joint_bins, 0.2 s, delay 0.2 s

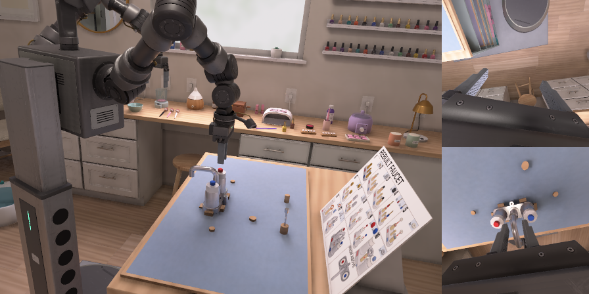R joints 25 135 -58 131 -46 15 -6, 170 -589 181, 0 0 -100, -93 -38 0, 29. L joints 147 -10 -132 99 -28 48 -156, 456 -18 299, 0 0 -100, 0 100 0, 110. Torso joints 786. Base. Camera -699 -1145 619, 78 51 -36, 56 -82 6

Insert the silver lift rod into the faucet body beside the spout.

124 118 118 95 130 138 99 67 128 129 128 129 128 127 128 255 128 128 128 128
